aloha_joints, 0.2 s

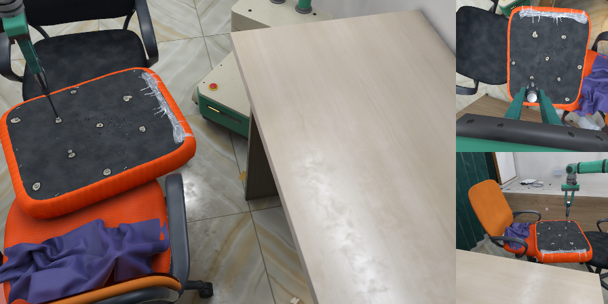R joints 39 85 -97 56 90 -82 -128, 797 -162 870, 0 0 -100, 57 83 0, 35. Camera 1284 775 1684, -51 -33 -79, -55 83 1
[0.678, 1.486, -1.685, 0.983, 1.562, -1.430, -2.230, 0.27]

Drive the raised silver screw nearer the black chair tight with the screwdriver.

[0.677, 1.489, -1.698, 0.980, 1.573, -1.421, -1.728, 0.20]
